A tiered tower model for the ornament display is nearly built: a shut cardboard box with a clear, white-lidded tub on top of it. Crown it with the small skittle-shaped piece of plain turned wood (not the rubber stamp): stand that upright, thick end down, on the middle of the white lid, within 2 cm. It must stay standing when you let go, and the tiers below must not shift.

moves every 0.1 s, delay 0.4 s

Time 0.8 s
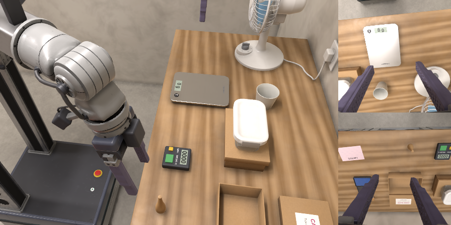C548 R487623324524597493526500596060e454562341 L527624476500600500514500599080e504562479

R499483524494508486500 L448499507
R499483522495507487500 L452499507
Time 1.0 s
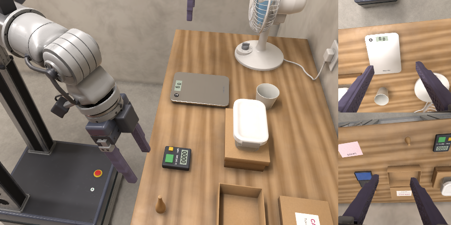C548 R487621329533594489532500595060e448562348 L517624477500600500514500599080e494562480

R499484519495506489500 L458499507
R499487514496504491500 L468499505
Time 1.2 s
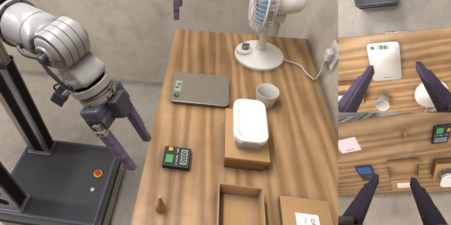C548 R487618333541590484536500593060e442562356 L506624479500600500514500599080e484562482

R500490511497503494500 L477499503
R500493506498502496500 L487499502
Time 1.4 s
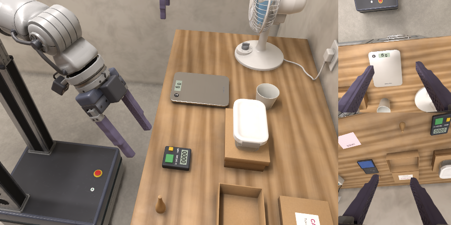C548 R487615338549584478542500591060e436562364 L495624480500600500514500599080e473562483

hold
hold
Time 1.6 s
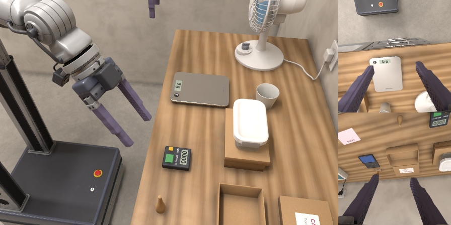C548 R487611342554579472546500589060e431562372 L486624482500600500514500599080e461562485

L500499500
hold
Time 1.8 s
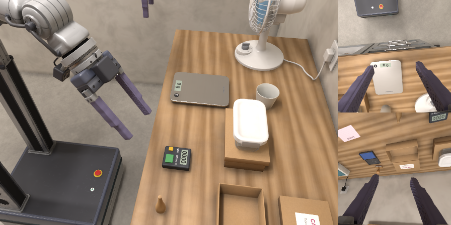C548 R487610344556577470547500588060e430562374 L483624482500600500514500599080e459562485

hold
R500502501 L500502500
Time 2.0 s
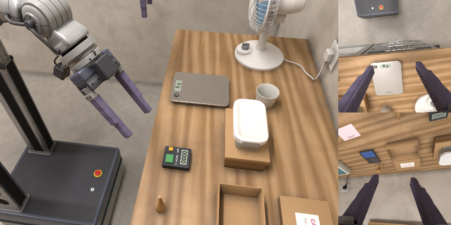C548 R487610344557576470547500588060e429562375 L483624482500600500514500599080e458562486

R500506501e500506500 L500506500e500506500
R500510500e500511500 L500511500e500511500
R500514500e500515500 L500515500e500515500
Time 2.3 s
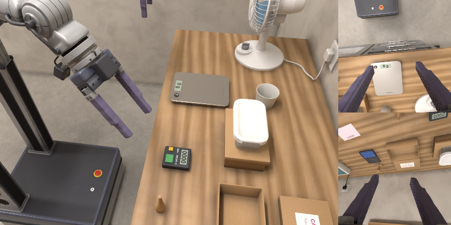C548 R487610344557577470547500588060e429562375 L483624482500600500514500599080e458562486

R500519500e500520500 L500519500e500520500
R500523500e501522500 L500523500e500522500
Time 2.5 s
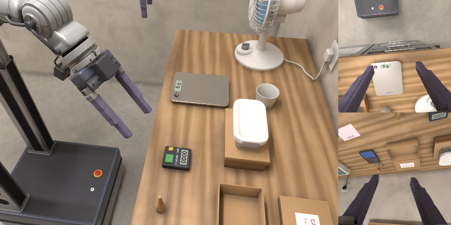C548 R487610344557577470547500588060e429562375 L483625482500600500514500599080e458562486

R500526500e502524499 L500527501e500524500
R500530500e504524498 L500530501e500524500
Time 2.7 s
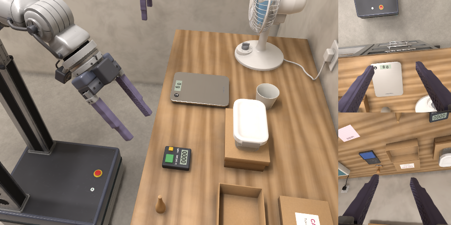C548 R487613344557577470547500588060e429564375 L483627482500600500514500599080e458564486

R500529501e503524499 L500530501e500524500
R500528501e502523500 L500530500e500523500
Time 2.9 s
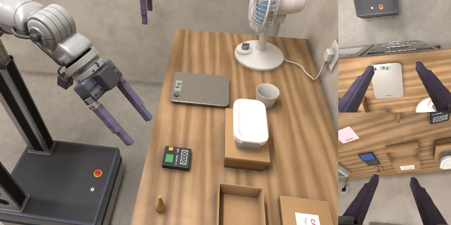C548 R487618344557577470547500588060e429570375 L483633482500600500514500599080e458570486

R500526501e500523500 L500529500e500523500
R500526500e500524500 L500529500e500524500
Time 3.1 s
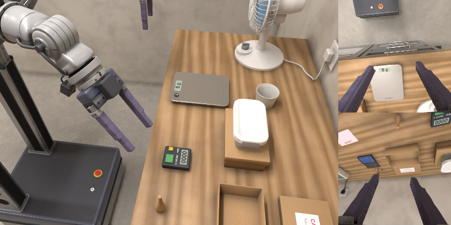C548 R487622344556577470547500588060e429573375 L483637482500600500514500599080e458573486

R500527500e501523500 L500530500e500523500
R500527500e501523499 L500530500e500523500
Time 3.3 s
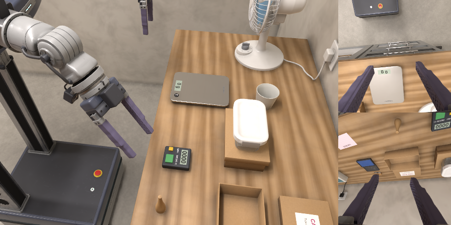C548 R487628344555578470547500588060e430578374 L483642482500600500514500599080e458578486

R500527500e501524500 L500530500e500524500
R499527500e500524500 L500530500e500524500
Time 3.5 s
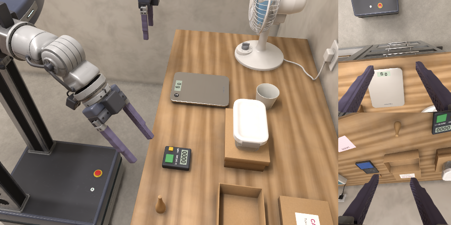C548 R487633344555578470547500588060e430583374 L483647482500600500514500599080e458583486

R499525500e499524500 L500529500e500524500
R500526500e500524500 L500529500e500524500
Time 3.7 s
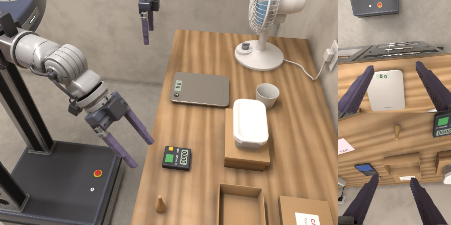C548 R487639344555578470547500588060e430590374 L483653482500600500514500599080e458590486

R500526501e501523500 L500529501e499523500
R500526501e501524500 L499529501e499524500
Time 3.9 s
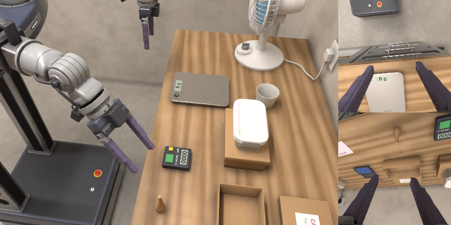C548 R487643344555578470547500588060e430593374 L483657482500600500514500599080e458593486

R500527500e501524500 L499530500e499524500
R500527500e501524499 L500530500e500524500
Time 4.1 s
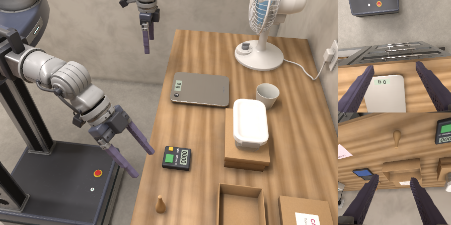C548 R487648344556578470547500588060e430598374 L483662482500600500514500599080e458598486

R500526500e500523500 L500529500e500523500
R500526500e500524500 L500529500e500524500
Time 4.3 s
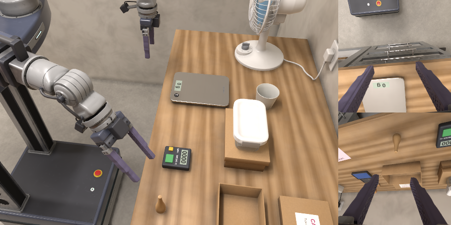C548 R487653344555578470547500588060e430603374 L483667482500600500514500599080e458603486

R500526500e500524500 L500529500e500524500
R500527500e501524500 L500530500e500524500
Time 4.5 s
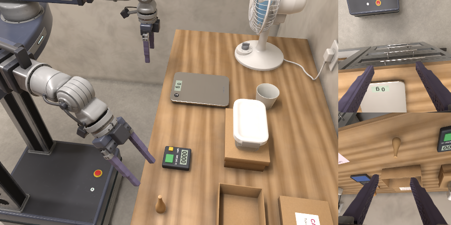C548 R487659344555578470547500588060e430610374 L483673482500600500514500599080e458610486

R500527501e501524500 L500530501e500524500
R500527501e501524500 L500530501e500524500
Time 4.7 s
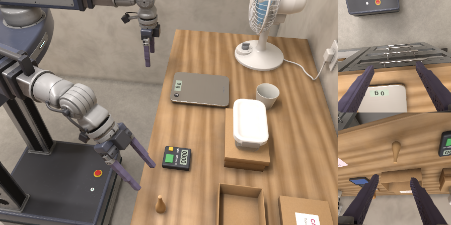C548 R487663344556578470547500588060e430613374 L483677482500600500514500599080e458613486

R500526500e500523500 L500529500e500523500
R500525500e499524500 L500528500e500524500
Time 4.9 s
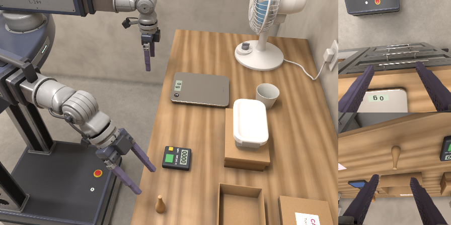C548 R487669344555578470547500588060e430620374 L483683482500600500514500599080e458620486

R500521500e497523501 L500524500e500523500
R499516500e497520502 L500519500e500520500
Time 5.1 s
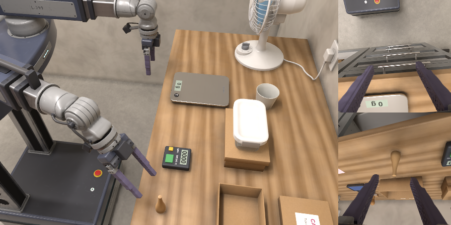C548 R487673344555578470547500588060e430623374 L483687482500600500514500599080e458623486

R499510500e498513501 L500512500e500513500
R500504500e500505500 L500505500e500505500
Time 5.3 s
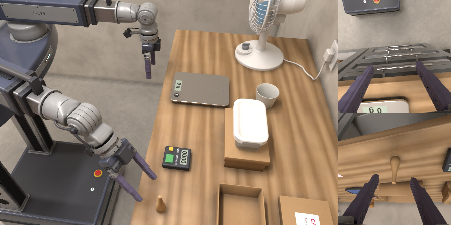C548 R487679344556578470547500588060e430630374 L483693482500600500514500599080e458630486

hold
hold
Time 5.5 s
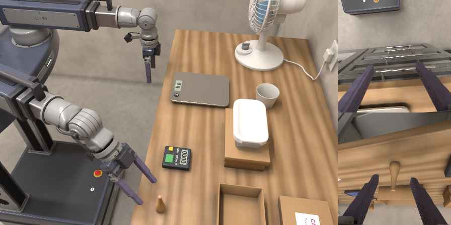C548 R487683344557577470547500588060e429635375 L483698482500600500514500599080e458635486

hold
R510499495500500500486
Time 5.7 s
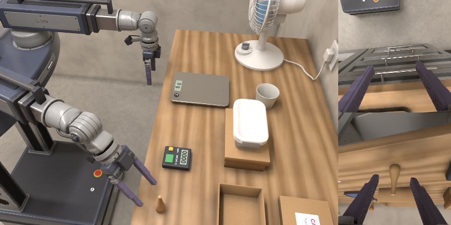C548 R487684344557576470547500588060e429636375 L483699482500600500514500599080e458636486

R521499490500500500478
R525500489
R521500491500500500470
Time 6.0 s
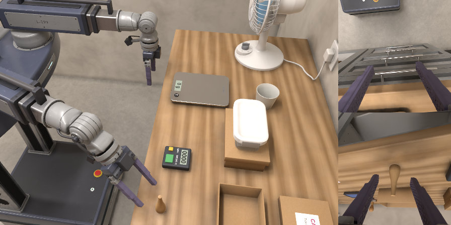C548 R487684344557576470547500588060e429636375 L483699482500600500514500599080e458636486

R514499493
R509499495
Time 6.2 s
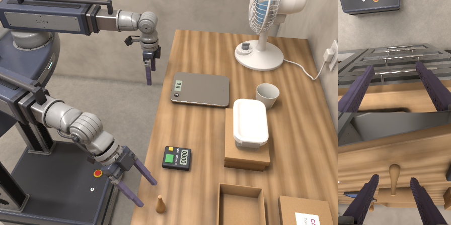C548 R488684343557576470547500588060e430636374 L483699482500600500514500599080e458636486

R504499498
hold
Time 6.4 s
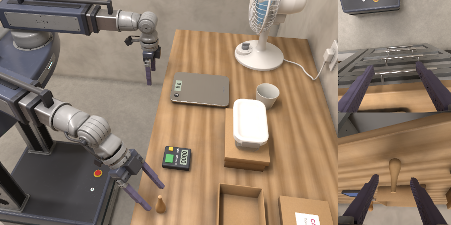C548 R494684340557577470547500588060e438636371 L483699482500600500514500599080e458636486

R500499501500500500460
R500499500500500500460
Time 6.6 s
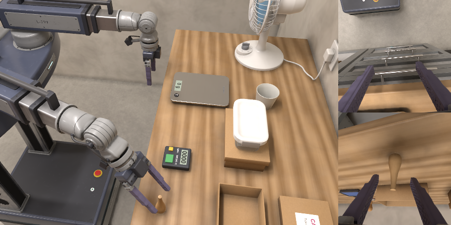C548 R497684339557577470547500588060e440636369 L483699482500600500514500599080e458636486

hold
hold
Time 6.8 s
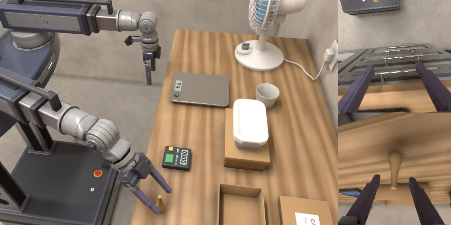C548 R498684339557577470547500588050e440636369 L483699482500600500514500599080e458636486

hold
hold
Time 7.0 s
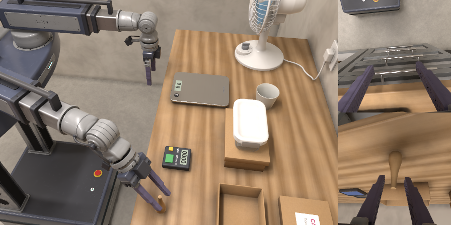C548 R498684339557577470547500588032e440636369 L483699482500600500514500599080e458636486

hold
hold
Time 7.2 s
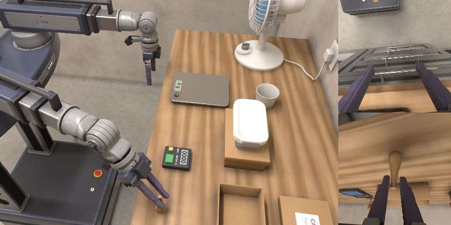C548 R498684339557577470547500588013e440636369 L483699482500600500514500599080e458636486

hold
hold
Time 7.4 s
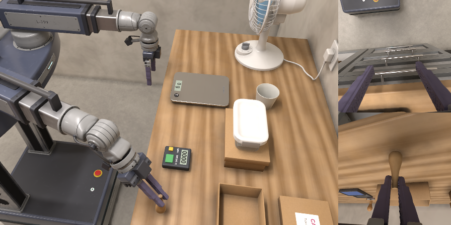C548 R498684339557577470547500588012e440636369 L483699482500600500514500599080e458636486

R500499501
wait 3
R502494505498499497506
R507490510497498494500
R515488518496496494500
R524490523497494494500
R532493528498493496500
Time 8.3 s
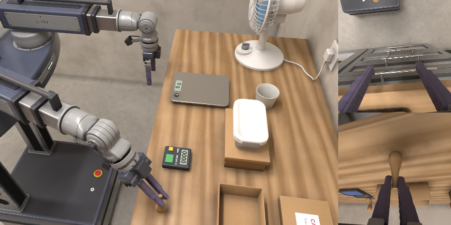C548 R498684339557576470547500588012e440636369 L483699482500600500514500599080e458636486

R535496529500493498506
R531499526500494500500
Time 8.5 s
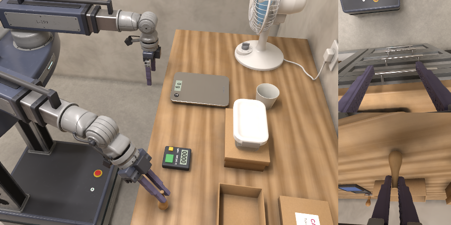C548 R500682341561573469546500589012e439636372 L483699482500600500514500599080e458636486

R523499520500495500500
R513499512
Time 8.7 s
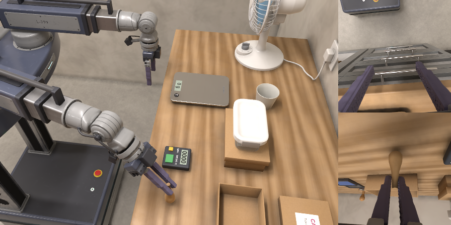C548 R507680348565570471541500591012e443636376 L483699482500600500514500599080e458636486

hold
hold
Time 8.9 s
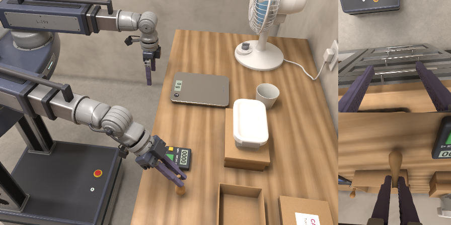C548 R514680353567570473537500593012e448636379 L483699482500600500514500599080e458636486

hold
hold
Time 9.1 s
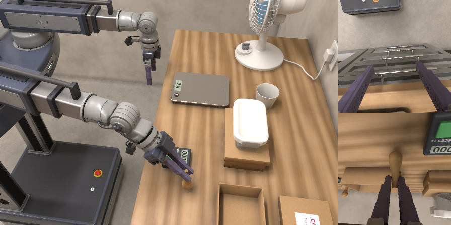C548 R517680356567570475535501594012e450636380 L483699482500600500514500599080e458636486

hold
hold
hold
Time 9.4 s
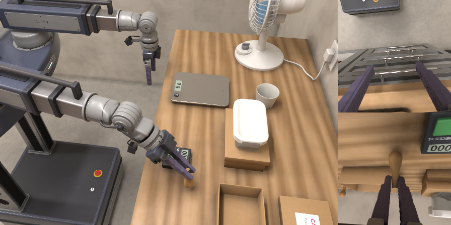C548 R517680356567570475534500594012e451636380 L483699482500600500514500599080e458636486

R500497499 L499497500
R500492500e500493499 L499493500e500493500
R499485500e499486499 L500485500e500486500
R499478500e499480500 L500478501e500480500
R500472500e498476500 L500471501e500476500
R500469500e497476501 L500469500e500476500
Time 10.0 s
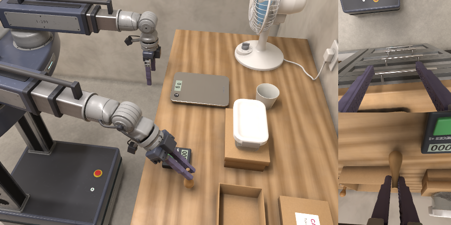C548 R517679356567570475534500594012e451635380 L483698482500600500514500599080e458635486

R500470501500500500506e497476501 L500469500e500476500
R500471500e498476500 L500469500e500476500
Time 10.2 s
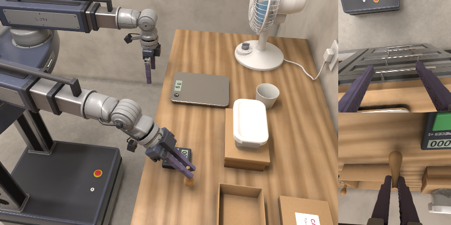C548 R517675356567570475534500594012e451631380 L483694482500600500514500599080e458631486

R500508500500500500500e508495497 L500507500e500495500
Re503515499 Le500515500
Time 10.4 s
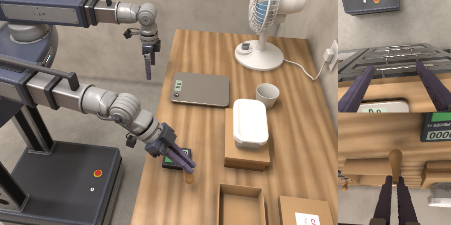C548 R517671356568569475534500594008e451629380 L483690482500600500514500599080e458629486

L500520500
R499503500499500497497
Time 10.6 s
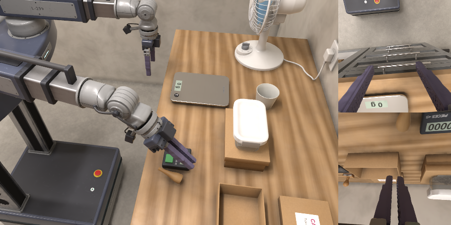C548 R517664356569568475534500594008e450621380 L483684482500600500514500599080e458621486

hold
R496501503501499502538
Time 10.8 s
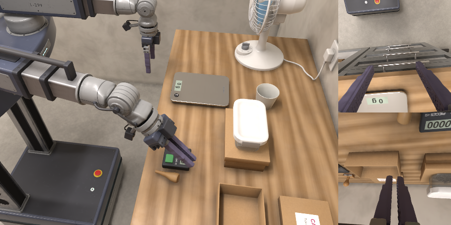C548 R517668356567570475534500594005e452623380 L483686482500600500514500599080e458623486

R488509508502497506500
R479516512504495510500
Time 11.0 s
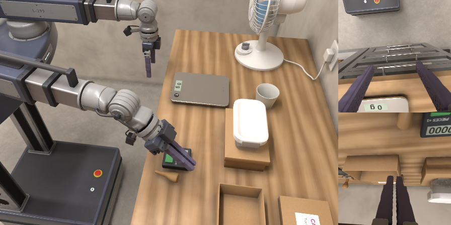C548 R517669356568569475534500594000e451626380 L483689482500600500514500599080e458626486

R472519514504494513500
R473518514504493513500
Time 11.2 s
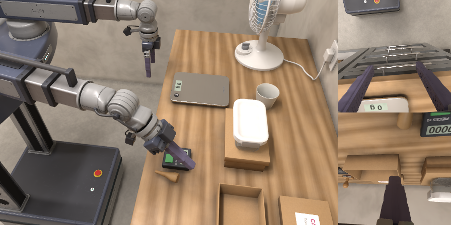C548 R517669356568569475534500594000e450626380 L483688482500600500514500599080e458626486

R477515512503494512500
R484510509502496509500
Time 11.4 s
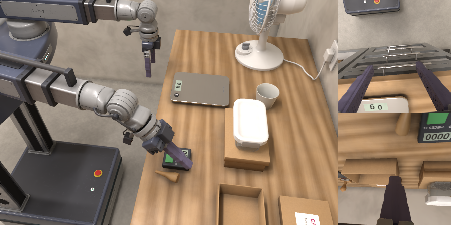C548 R514671358565572478532500595000e450626380 L483688482500600500514500599080e458626486

R492505505
hold
